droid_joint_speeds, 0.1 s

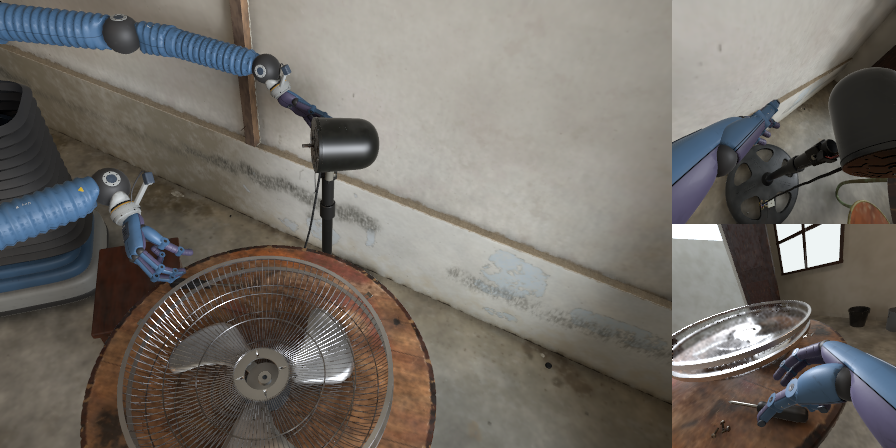R joints 83 91 -73 120 25 -90 165, 662 -737 755, 74 -31 -60, -39 -92 -1, 45, tips 15 11 144, 23 71 143, 6 72 142, -9 31 70. L joints 105 -14 -90 24 107 -42 71, 1046 -356 762, -11 -87 -49, -88 -15 45, 5, tips 62 -120 84, 26 -137 132, -5 -143 138, -21 -132 135. Torso joints 125. Camera 765 -1476 1616, 23 65 -73, 96 -29 5

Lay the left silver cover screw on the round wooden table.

[0.01, -0.03, 0.03, 0.03, 0.05, 0.03, -0.21, 0.61, -0.003, 0.012, 0.002, 0.000, 0.000, 0.000, -0.002, -0.017, -0.003, 0.000, 0.000, 0.000, 0.00, 0.00, 0.00, 0.00, 0.00, 0.00, 0.00, 0.96, 0.000, 0.000, 0.000, 0.000, 0.000, 0.000, 0.000, 0.000, 0.000, 0.000, 0.000, 0.000, 0.000]
